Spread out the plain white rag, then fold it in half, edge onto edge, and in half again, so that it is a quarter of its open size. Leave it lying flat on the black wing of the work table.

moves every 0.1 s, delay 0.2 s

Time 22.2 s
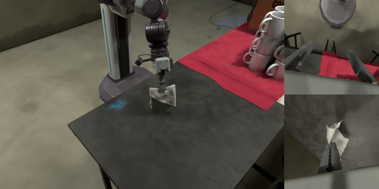C542 R523638399513589457485545588003e469563471 L522610540500600500575500566104e570526579

R538498465482490497500
R535498467483491497500
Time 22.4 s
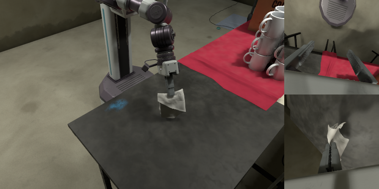C542 R531638391518583447481556581003e474567471 L522610541500600500575500566104e570526579

R532498470485492497500
R523498479488494497500
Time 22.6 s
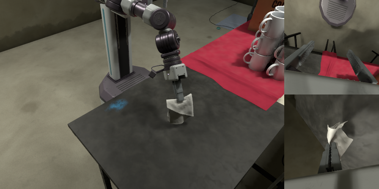C542 R539638383524576439476565572003e479573472 L522609541500600500575500566104e570526579

R511498492
hold
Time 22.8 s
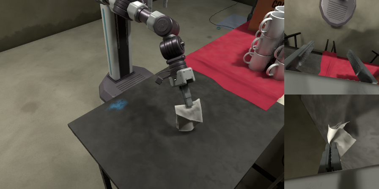C542 R546638377529569433474573563003e487580475 L522610540500600500575500566104e570526579

hold
hold
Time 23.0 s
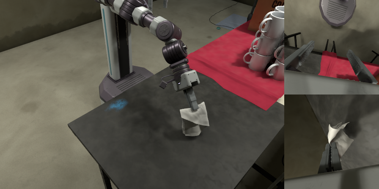C542 R549637374531565430473576559003e491584476 L523610540500600500575500566104e570526579

hold
R499499504
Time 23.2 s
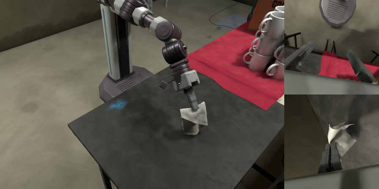C542 R549637374532564430473577559003e491585476 L522609541500600500575500566104e570526579

hold
R498498504
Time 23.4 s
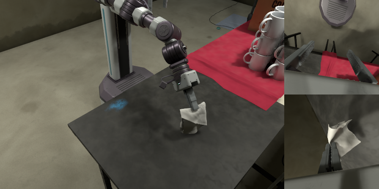C542 R549637374532564430473577559003e491585476 L522610541500600500575500566104e570526579

R498499504
hold
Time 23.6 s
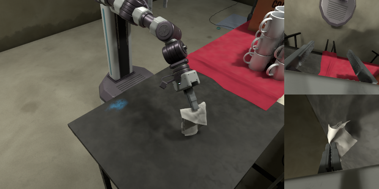C542 R549637374532564430473577559003e490584476 L522610541500600500575500566104e570526579

R499498503499499500500
R499498503
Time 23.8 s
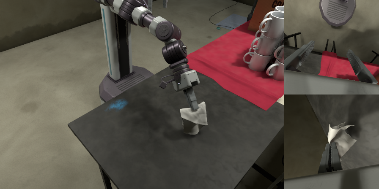C542 R549637374532564430474576559003e490584476 L522610541500600500575500566104e570526579

hold
hold
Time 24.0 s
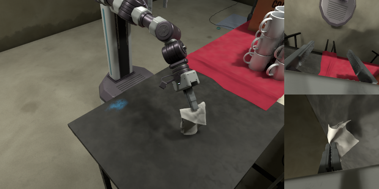C542 R549637374532564430473577558003e489584475 L522610541500600500575500566104e570526579

hold
hold
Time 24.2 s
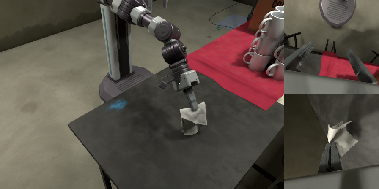C542 R549637374532564430473577558003e489583475 L522610541500600500575500566104e570526579

hold
hold
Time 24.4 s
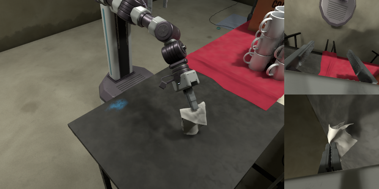C542 R549637374532564430473577558003e489583475 L522610541500600500575500566104e570526579

hold
hold
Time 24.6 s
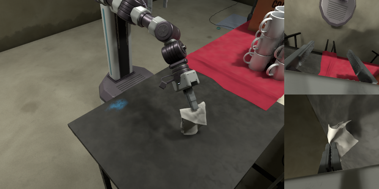C542 R549637374532564430473577558003e489583475 L522610541500600500575500566104e570526579

hold
hold
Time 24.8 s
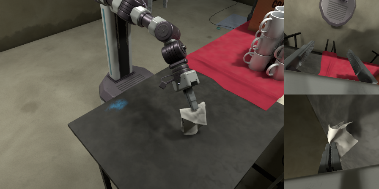C542 R549637374532564430473577558003e489583475 L522610541500600500575500566104e570526579

hold
hold
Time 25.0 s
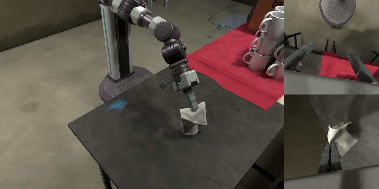C542 R549637374532564430473577558003e489583475 L522610541500600500575500566104e570526579

hold
hold
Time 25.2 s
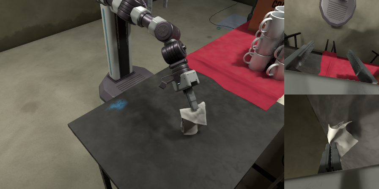C542 R549637374532564430473577558003e489583475 L522610541500600500575500566104e570526579

hold
hold
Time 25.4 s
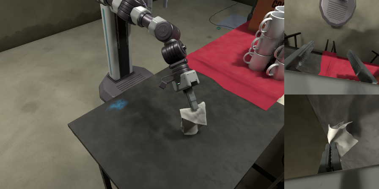C542 R549637374532564430473577558003e489583475 L522610541500600500575500566104e570526579

R494508512501500501500
R489516522
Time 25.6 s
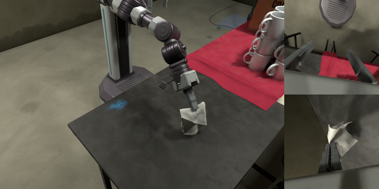C542 R549637374532564430473577558003e489583475 L522610541500600500575500566104e570526579

R486517528502500501500
R485515530e466496488
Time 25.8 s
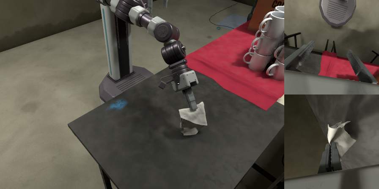C542 R547640377531565431472576559003e486582474 L523610541500600500575500566104e570526579

R486515533503499501500
R485515534503499502500
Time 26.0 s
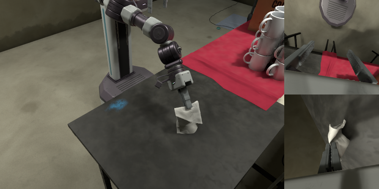C542 R544644382531566431472575560003e477579470 L522610540500600500575500566104e570526579

R485517534503500502500
R484519535504500502500
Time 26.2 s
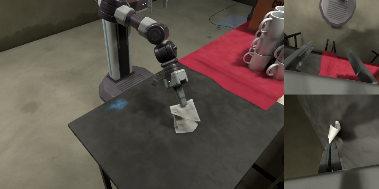C542 R541647389531567433472574561003e469578468 L522610541500600500575500566104e570526579

R484521535504500502500
R484520534504500502500e488501498
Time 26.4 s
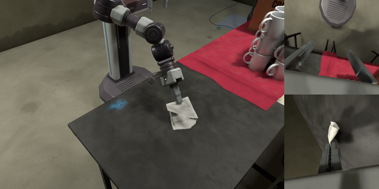C542 R538651396530569434471572562003e464578467 L522610541500600500575500566104e570526579

R485520533504500502500
R486519531504500502500
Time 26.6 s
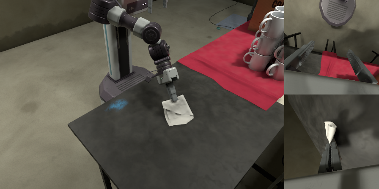C542 R535655403529571436470570564003e460578466 L522610541500600500575500566104e570526579

R488518527504500502500
R490515522504500502500
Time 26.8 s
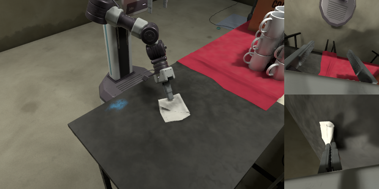C542 R532659410528573438469568566003e457578465 L522610541500600500575500566104e570526579

R494508514
hold
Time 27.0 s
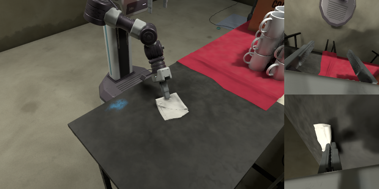C542 R529663415527575440468566568003e455579465 L522610541500600500575500566104e570526579

hold
hold
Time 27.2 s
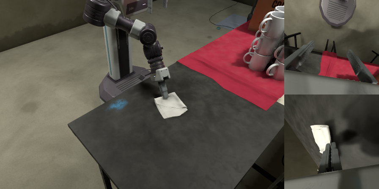C542 R528665417527576441468565569003e454580465 L522610540500600500575500566104e570526579

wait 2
R501498500
R502498499
hold
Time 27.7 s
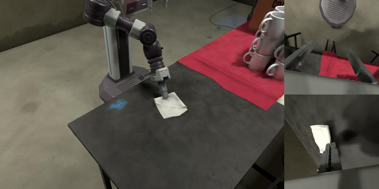C542 R528665417527576441468565569003e454580465 L522610541500600500575500566104e570526579

hold
hold
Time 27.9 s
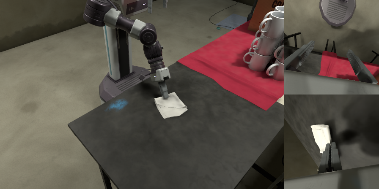C542 R529664416527576441468565569003e455580465 L522610541500600500575500566104e570526579

R500495501500500500510
R499491502500500500518
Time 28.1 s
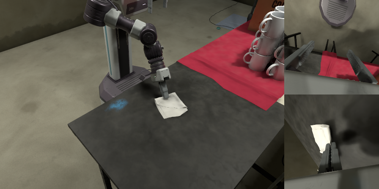C542 R529664416527576441468565569003e455580465 L522610541500600500575500566104e570526579

R497484508
R494479514500500500520
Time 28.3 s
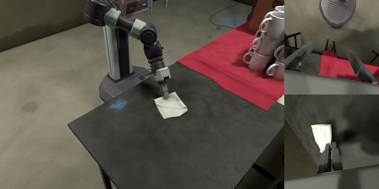C542 R529663416527576441468565569008e455580465 L522610541500600500575500566104e570526579

R491473520502500501500
R489470523504500502516e495478503
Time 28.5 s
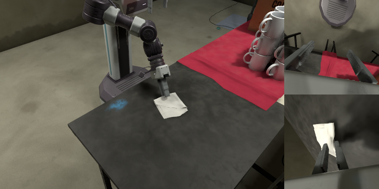C542 R528660418527576441468565569024e454578465 L522610540500600500575500566104e570526579

R487466525507500504500e494473505
R486463526509500505521e494472506
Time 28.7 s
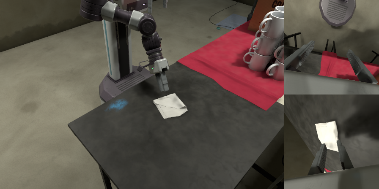C542 R526655422527578443467563570032e451575465 L522610541500600500575500566104e570526579

R485462527510500505500e494473507
R485462527510501505517e496471509
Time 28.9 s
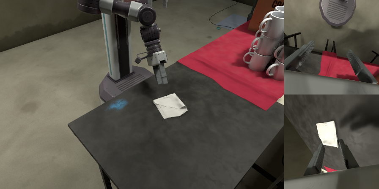C542 R523647427525581447465558573048e450569466 L522610541500600500575500566104e570526579

R486461527511501505500e497464513
R487463526510500505500e499460516
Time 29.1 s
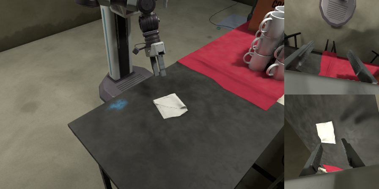C542 R520640433522585453464552577058e448564468 L522610541500600500575500566104e570526579

R491475517507500504500e500472512
hold
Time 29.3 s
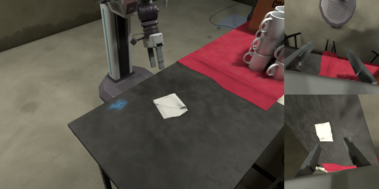C542 R517632438519589459463545581069e446557470 L522610540500600500575500566104e570526579

hold
hold
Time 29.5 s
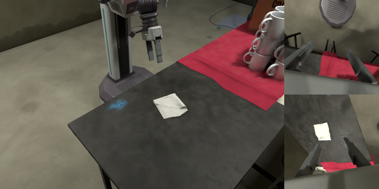C542 R515628441517591463461541583069e446550473 L522609541500600500575500566104e570526579

R500499502
hold
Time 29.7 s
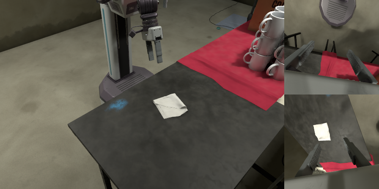C542 R516628440517591463461540583069e446549473 L522610540500600500575500566104e570526579

hold
hold
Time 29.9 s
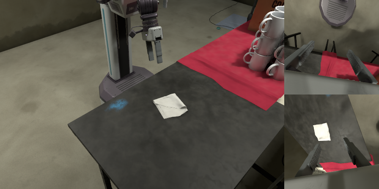C542 R515628441517591463461540583069e446549473 L522610540500600500575500566104e570526579

hold
hold
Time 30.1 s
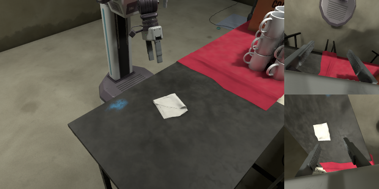C542 R516628441517591463461540583069e446549473 L522610541500600500575500566104e570526579

hold
hold
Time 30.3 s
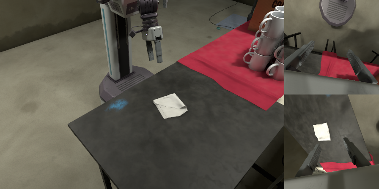C542 R516628441517591463461540583069e446549473 L522610540500600500575500566104e570526579

hold
hold
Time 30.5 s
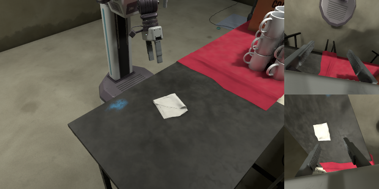C542 R516628441517591463461540583069e446549473 L522610541500600500575500566104e570526579

hold
hold
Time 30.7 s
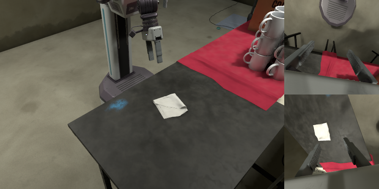C542 R516628441517591463461540583069e446549473 L522610541500600500575500566104e570526579

done
